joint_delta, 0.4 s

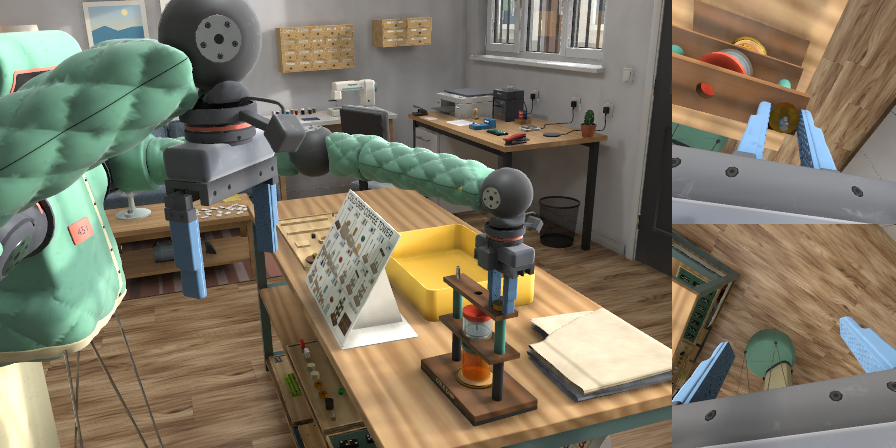R joints 147 81 -118 101 -76 116 -133, 587 -654 520, 0 0 -100, -43 -90 0, 110. L joints 94 -2 -95 48 -83 88 -105, 967 -181 230, 0 0 -100, 42 -91 0, 29. Torso joints 649. Base. Camera 707 -1216 742, -3 95 -32, 100 2 -5

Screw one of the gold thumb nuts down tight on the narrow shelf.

L500499500499500501512510 B500500500
